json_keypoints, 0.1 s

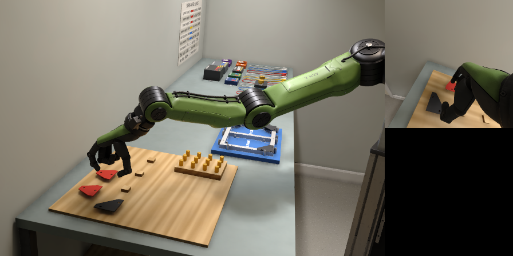R 623 -600 104, 17 7 -98, 22 -97 -3, 35, tips 15 12 112, 15 81 112, 6 43 74, -10 40 66. Base. Camera 1234 87 592, -76 -54 -36, -60 80 7
{"arm": {"points": [602.8, -608.2, 221.5, 617.0, -572.8, 104.4, 629.2, -626.4, 102.6], "thumb": [15.3, 12.2, 111.5], "index": [15.0, 81.0, 111.9], "middle": [6.2, 43.4, 74.4], "ring": [-10.0, 40.3, 66.1]}, "base": [0.0, 0.0, 0.000]}

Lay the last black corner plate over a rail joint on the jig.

{"arm": {"points": [628.0, -597.3, 227.3, 638.5, -563.0, 109.5, 657.5, -614.6, 109.0], "thumb": [14.4, 12.3, 111.0], "index": [14.9, 81.2, 111.9], "middle": [6.2, 43.4, 74.7], "ring": [-10.0, 40.3, 66.2]}, "base": [-0.1, 0.0, 0.000]}
